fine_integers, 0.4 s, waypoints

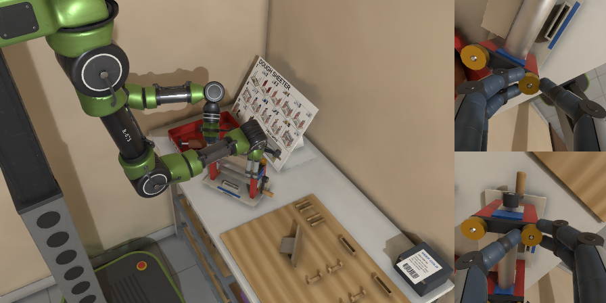R 545 -183 149, -2 -1 -100, -78 -62 2, 17, tips 0 -18 145, 12 16 146, -12 17 146. L 470 -24 149, 2 0 -100, -66 -75 -1, 17, tips 0 18 144, 12 -15 145, -12 -17 146. Base. Camera -95 -996 1223, 39 61 -69, 84 -55 0
54511,-18252,14932,28158,-13578,-254,1726,0,-1814,14462,1152,1551,14551,-1151,1692,14574,46971,-2414,14921,-29329,11052,-215,1677,0,1804,14422,1151,-1496,14528,-1152,-1670,14594,0,0,0

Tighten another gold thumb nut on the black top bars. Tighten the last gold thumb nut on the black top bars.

54477,-18240,15168,26290,-17165,-70,2077,0,-2052,14466,1152,1778,14571,-1151,1924,14603,46949,-2413,15199,-27624,14911,5,2027,0,2029,14435,1151,-1729,14550,-1152,-1916,14603,-6,-4,-4
